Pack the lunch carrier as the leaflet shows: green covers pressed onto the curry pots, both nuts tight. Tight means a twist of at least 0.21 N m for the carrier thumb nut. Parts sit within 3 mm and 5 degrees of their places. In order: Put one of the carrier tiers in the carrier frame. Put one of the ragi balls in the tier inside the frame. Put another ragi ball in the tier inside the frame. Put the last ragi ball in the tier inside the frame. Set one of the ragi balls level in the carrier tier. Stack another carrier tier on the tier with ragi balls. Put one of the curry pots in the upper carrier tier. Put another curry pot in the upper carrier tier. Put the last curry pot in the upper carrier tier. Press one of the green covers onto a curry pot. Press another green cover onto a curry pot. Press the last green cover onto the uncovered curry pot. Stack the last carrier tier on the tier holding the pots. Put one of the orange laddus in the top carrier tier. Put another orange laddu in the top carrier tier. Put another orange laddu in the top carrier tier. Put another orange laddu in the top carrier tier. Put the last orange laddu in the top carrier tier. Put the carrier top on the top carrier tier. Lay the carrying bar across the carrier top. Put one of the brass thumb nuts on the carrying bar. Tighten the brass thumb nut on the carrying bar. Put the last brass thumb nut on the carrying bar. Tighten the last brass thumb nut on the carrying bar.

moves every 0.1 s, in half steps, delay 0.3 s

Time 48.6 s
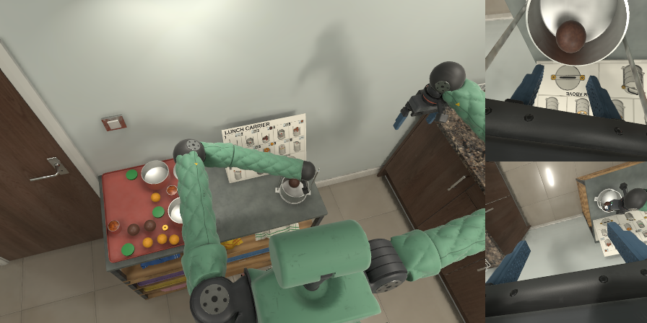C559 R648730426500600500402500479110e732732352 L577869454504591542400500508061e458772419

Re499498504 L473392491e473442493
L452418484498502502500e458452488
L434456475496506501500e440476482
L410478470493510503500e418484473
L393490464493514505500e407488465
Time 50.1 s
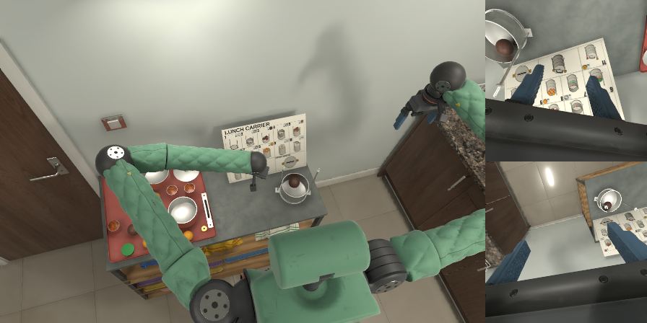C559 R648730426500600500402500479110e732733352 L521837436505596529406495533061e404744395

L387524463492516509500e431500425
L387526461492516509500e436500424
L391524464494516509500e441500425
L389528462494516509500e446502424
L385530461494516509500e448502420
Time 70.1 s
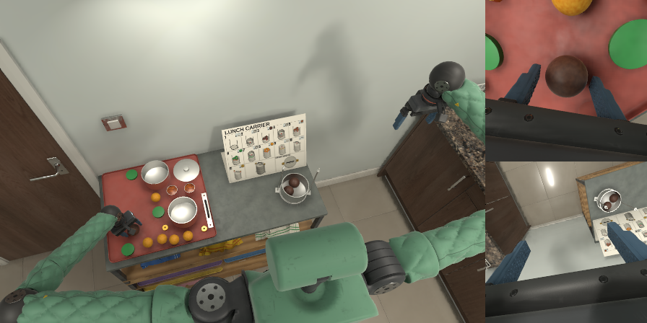C559 R648730426500600500402500479110e732733352 L385894394519598507424519438070e351768289

hold
L500496498
L500484498
L500466498
L502444498
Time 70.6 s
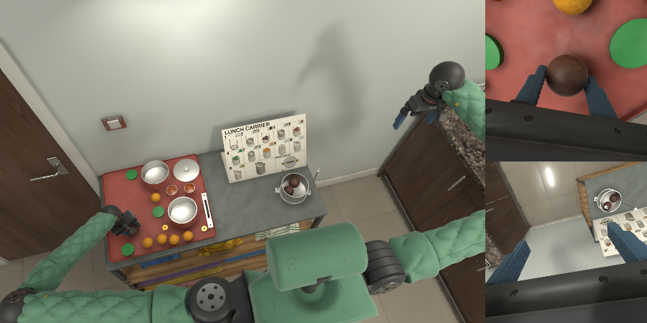C559 R648730426500600500402500479110e732733352 L385894394519598507424519438054e351768289

L508426500
L522408502500498500500
L539398508
L562404514500498500500
L582418518
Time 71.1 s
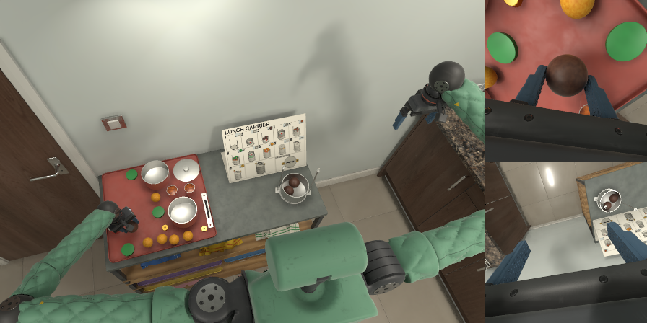C559 R648730426500600500402500479110e732733352 L385884394519598507424519437054e351765284

L598440521498498500500e497494544
L608454523498498500500
L609464526500498500500
L613468525
L613468525500496498500
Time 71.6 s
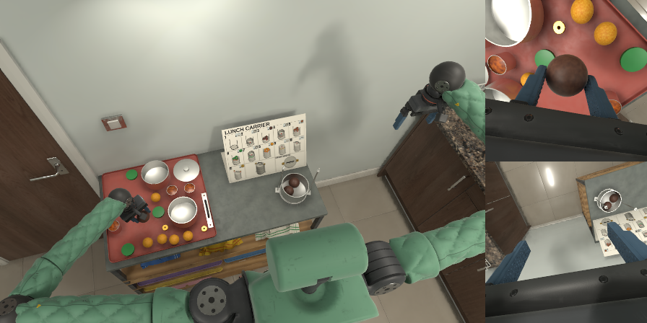C559 R648730426500600500402500479110e732733352 L404862399519598507426519436054e351762284

L614468523e508502591
L611468524
L611468524500498500500
L613470525
L613470525500498500500e527506611
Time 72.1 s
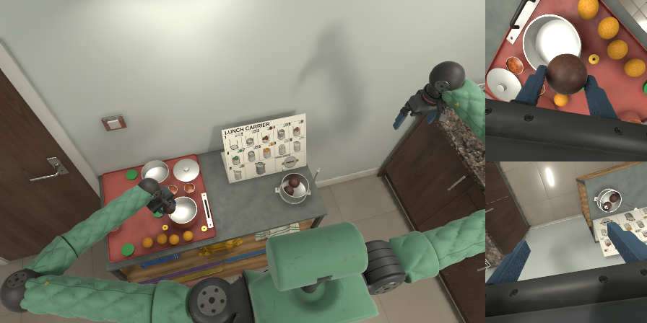C559 R648730426500600500402500479110e732733352 L433854406519598508427519434054e351763301

L611468524e531502612
L610468522500498498500e537500611
L614470523500498498500e541502614
L609470524502496500500e548500616
L608470523e553504612
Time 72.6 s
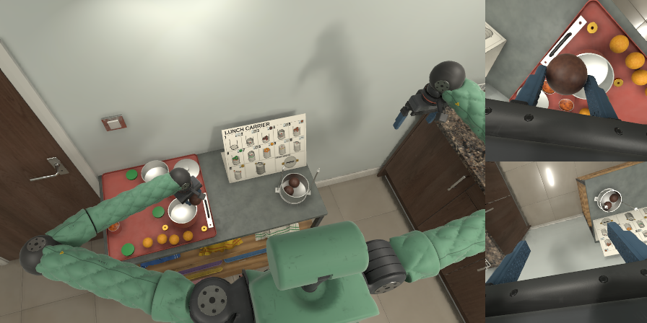C559 R648730426500600500402500479110e732733352 L462847413518598508428518433054e356764327

L609468524500498498500e559498612
L609470524
L608472523500498498500
L608472523
L610472522502498500500e585496605
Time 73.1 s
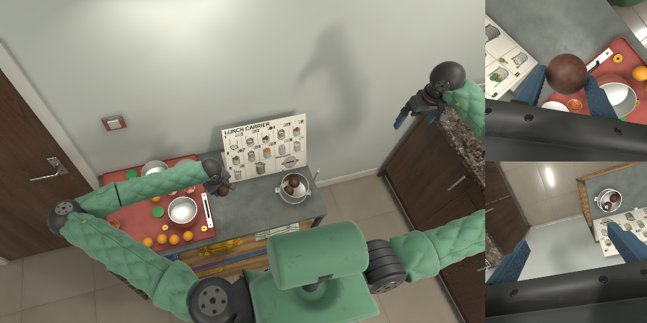C559 R648730426500600500402500479110e732733352 L491840420518598508430519431054e369764355

L612474522500498500500e588492601
L611474524500496500500e593494596
L611478524e595504588
L613478525e603502586
L614480523500498498500e604498580
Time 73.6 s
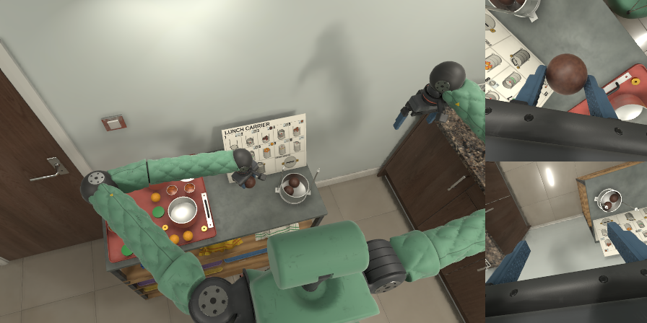C559 R648730426500600500402500479110e732733352 L517834426518598509431519430054e388763382

L612482522
L611486524502498498500
L611488524502498498500
L612498522e617508556
L608508521500496500500e615510549
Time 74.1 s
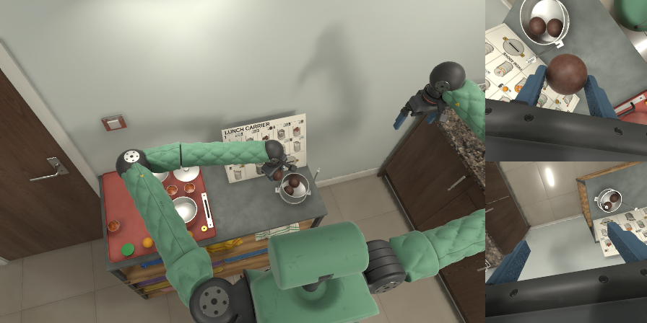C559 R648730426500600500402500479110e732733352 L549830434518598509433518428054e413762402

L598534521e608528540
L580568516e590550528
L555592511
L531606506
L510612502e531572498
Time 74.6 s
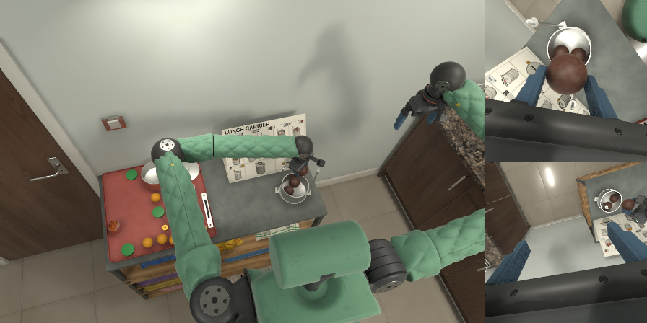C559 R649730426500600500402500479110e732733352 L577834440517598509435518427054e441764415

L500612498e524568494
L496598497e520560494
L497584495e518554493
L498558498
L499540496
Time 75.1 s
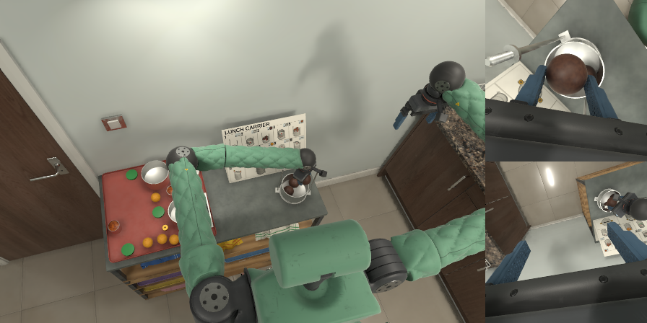C559 R648730426500600500402500479110e732732352 L583862442517598509435518427054e451780416

L498518498
L496504497
hold
hold
hold
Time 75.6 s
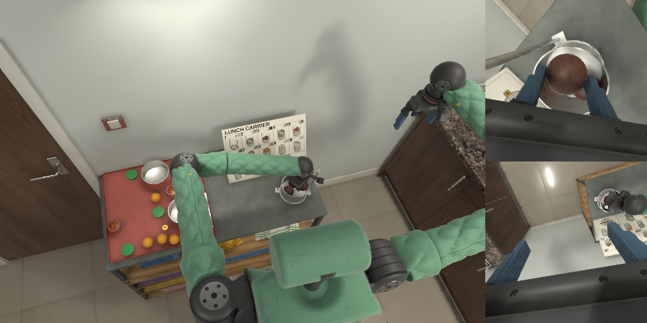C559 R648730426500600500402500479110e732732352 L584874442517598509435519427054e453788415

hold
hold
L497496495
hold
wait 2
L496520497
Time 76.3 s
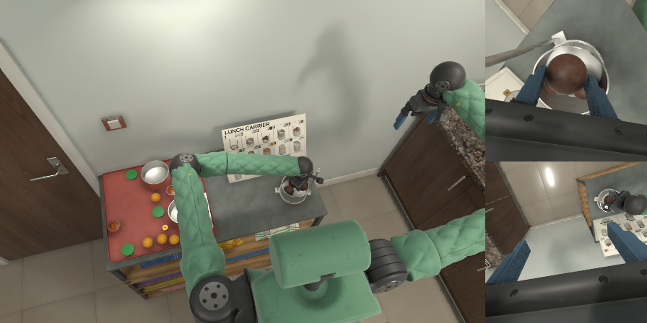C559 R648730426500600500402500479110e732732352 L583874442518598509435519427054e453788415

L496542497
L497558495e516538493
L499560496e520536494
L501550496e521530496
L501538494
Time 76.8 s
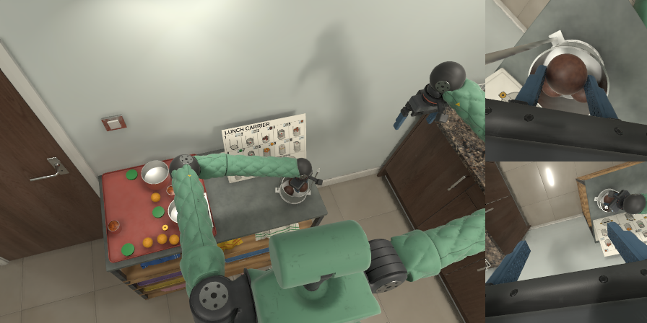C559 R648730426500600500402500479110e732732352 L583877441517598509435519427054e453791414

L501522496
L500512498
hold
L499500496
hold
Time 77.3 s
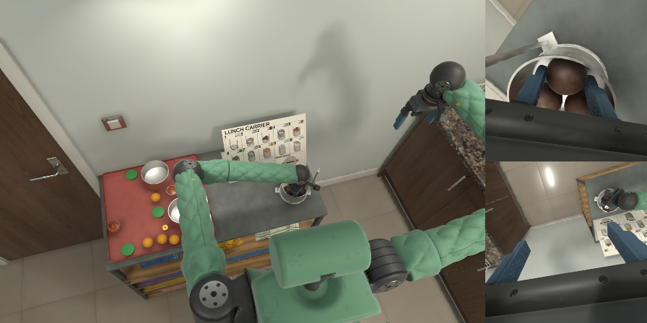C559 R648730426500600500402500479110e732732352 L583890441517598509435519427054e455798413

hold
hold
hold
L498498498500500500506
hold
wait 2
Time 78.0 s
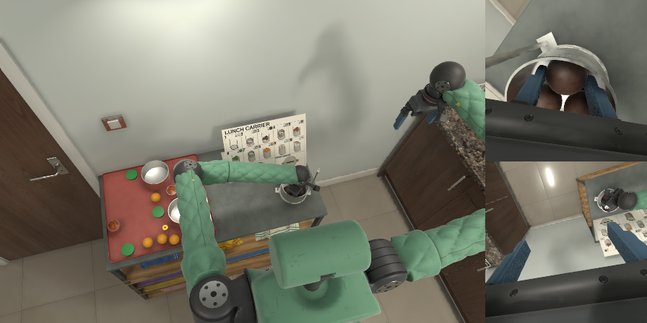C559 R648730426500600500402500479110e732732352 L583892441518598509435519427054e455798412

hold
L498496498
hold
hold
hold
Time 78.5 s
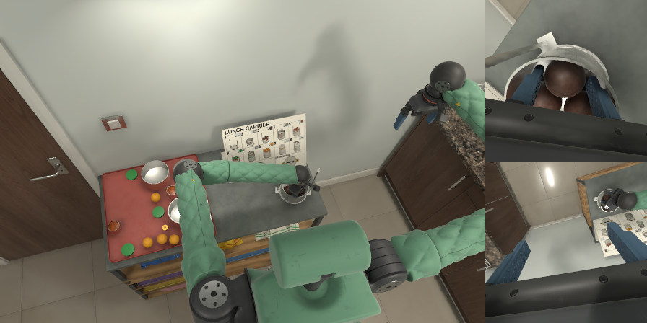C559 R648730426500600500402500479110e732732352 L583892441517598509435519427060e455799412

hold
hold
hold
hold
hold
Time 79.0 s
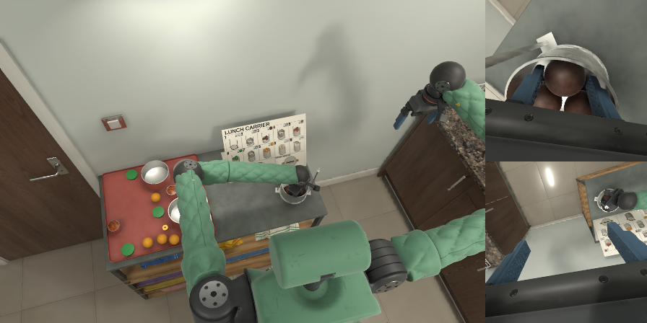C559 R648730426500600500402500479110e732732352 L583892441517598509435519427060e455798412

hold
hold
hold
hold
hold
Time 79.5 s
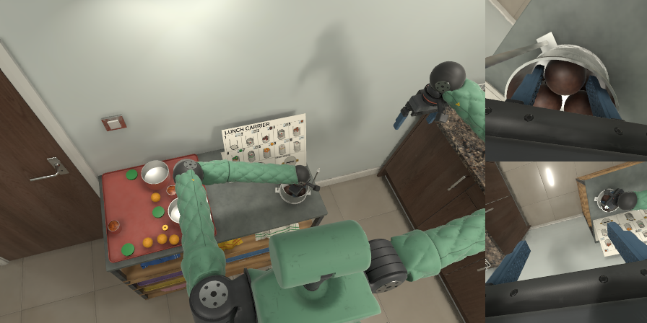C559 R648730426500600500402500479110e732732352 L583892441517598509435519427060e455798412

hold
hold
hold
hold
hold
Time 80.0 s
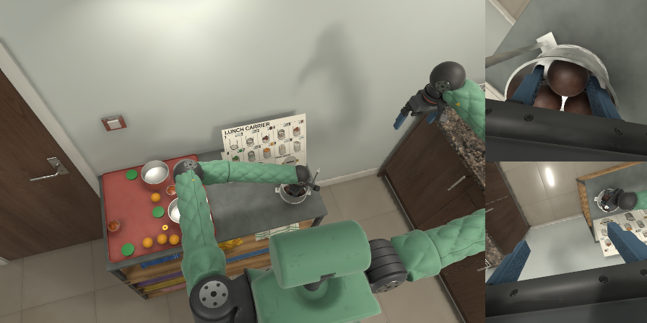C559 R648730426500600500402500479110e732732352 L583892441517598509435519427060e455798412

hold
hold
hold
hold
hold
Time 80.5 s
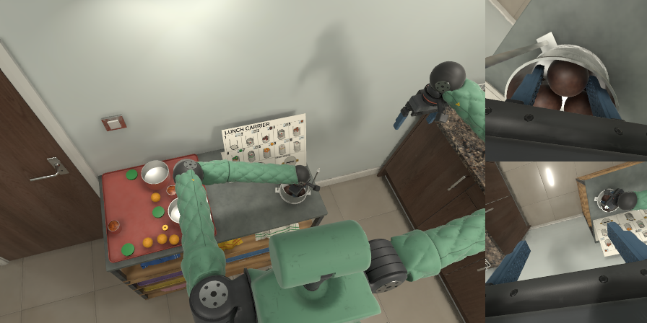C559 R648730426500600500402500479110e732732352 L583892441517598509435519427060e455798412

hold
hold
hold
hold
hold
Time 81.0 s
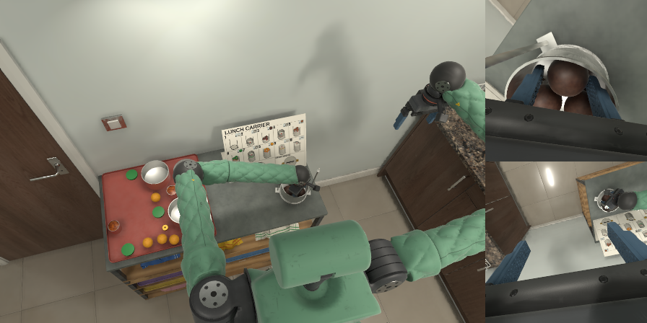C559 R648730426500600500402500479110e732732352 L583892441517598509435519427060e455798412

hold
hold
hold
hold
hold
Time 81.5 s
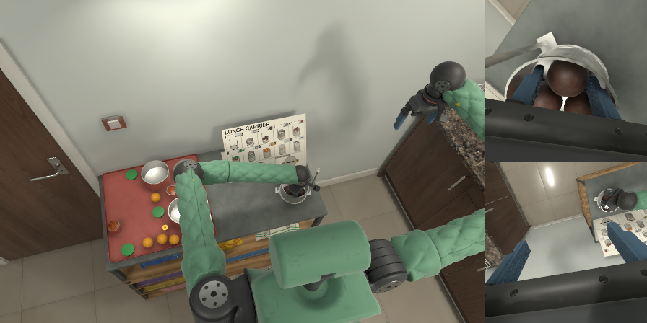C559 R648730426500600500402500479110e732732352 L583892441517598509435519427060e455798412

hold
hold
hold
hold
hold
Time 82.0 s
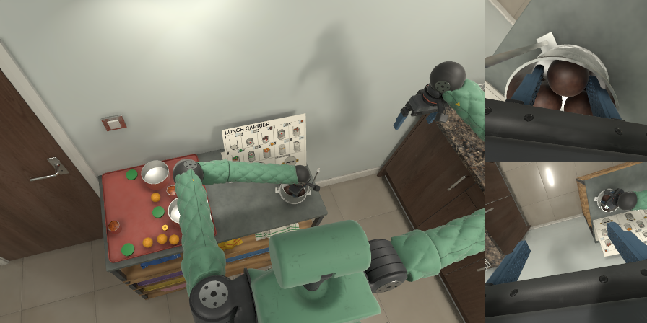C559 R648730426500600500402500479110e732732352 L583892441517598509435519427060e455798412

hold
hold
hold
hold
hold
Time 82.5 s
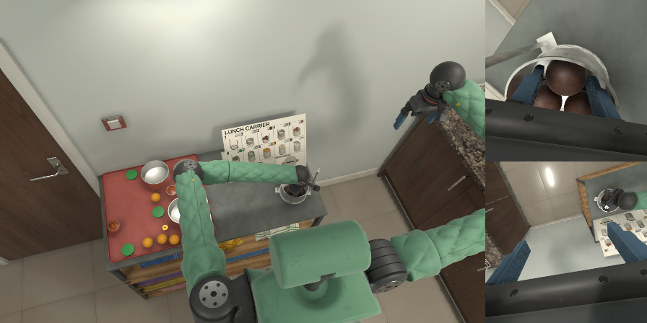C559 R648730426500600500402500479110e732732352 L583892441517598509435519427060e455798412

hold
hold
hold
hold
hold
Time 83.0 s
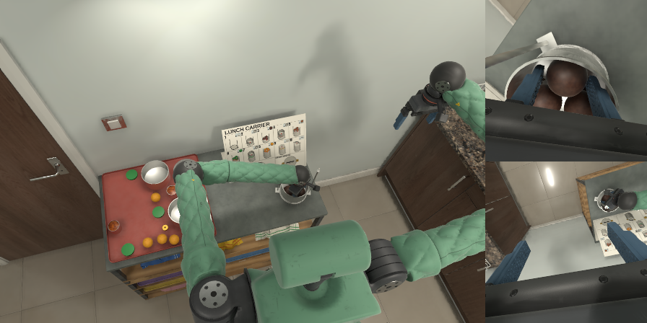C559 R648730426500600500402500479110e732732352 L583892441517598509435519427060e455798412

hold
hold
hold
hold
hold
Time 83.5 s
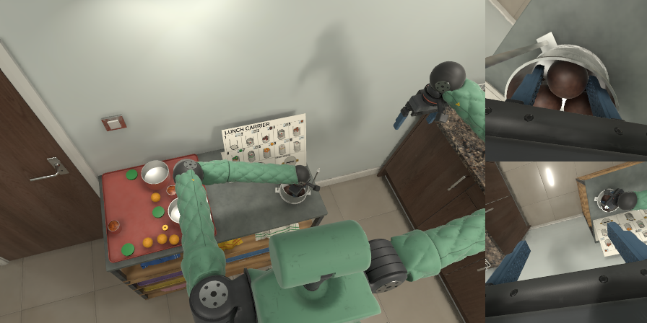C559 R648730426500600500402500479110e732732352 L583892441517598509435519427060e455798412

hold
hold
hold
hold
hold
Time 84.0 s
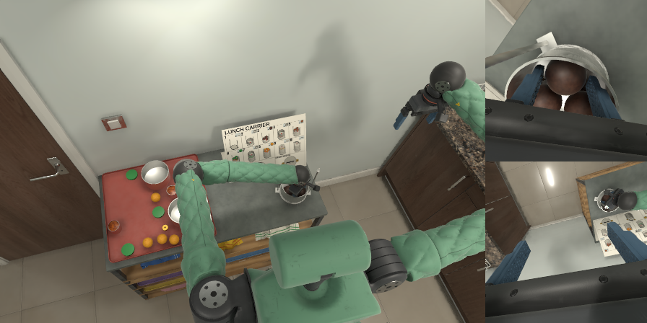C559 R648730426500600500402500479110e732732352 L583892441517598509435519427060e455798412

hold
hold
hold
hold
hold
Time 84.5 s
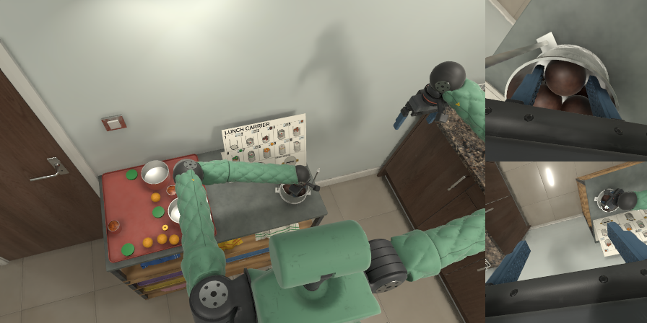C559 R648730426500600500402500479110e732732352 L583892441517598509435519427060e455798412

hold
hold
hold
hold
hold
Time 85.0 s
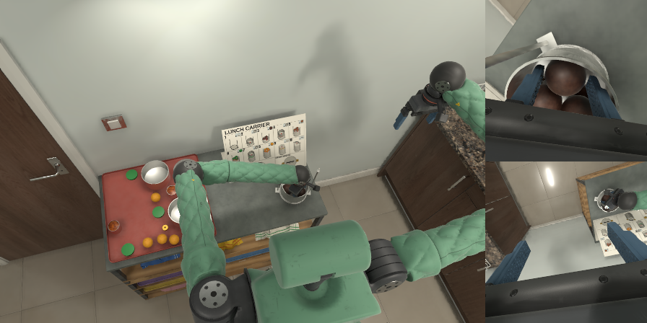C559 R648730426500600500402500479110e732732352 L583892441517598509435519427060e455798412

hold
hold
hold
hold
hold
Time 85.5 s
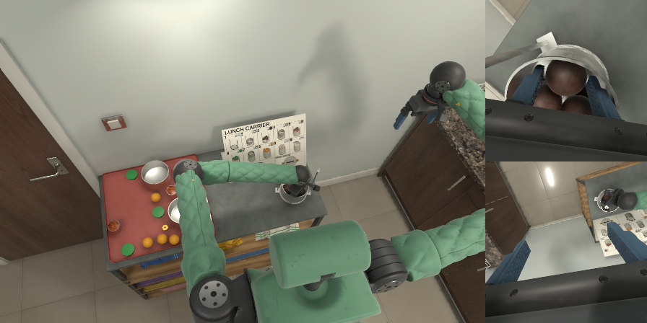C559 R648730426500600500402500479110e732732352 L583892441517598509435519427060e455798412

hold
hold
hold
hold
hold
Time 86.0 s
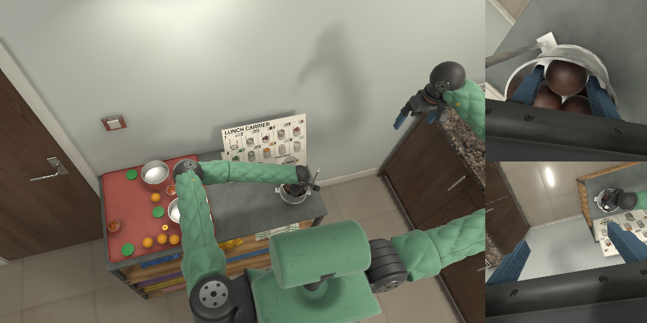C559 R648730426500600500402500479110e732732352 L583892441517598509435519427060e455798412

hold
hold
hold
hold
hold
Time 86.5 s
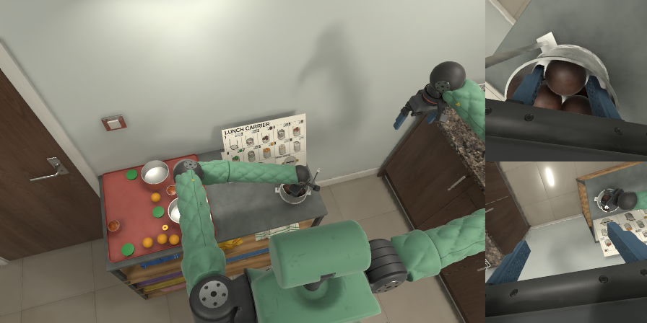C559 R648730426500600500402500479110e732732352 L583892441517598509435519427060e455798412

hold
hold
hold
hold
hold
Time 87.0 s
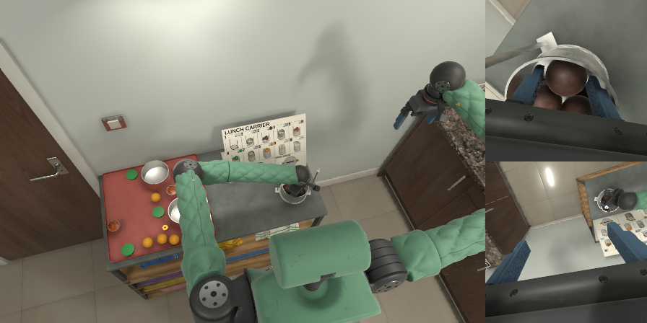C559 R648730426500600500402500479110e732732352 L583892441517598509435519427060e455798412

hold
hold
hold
hold
hold
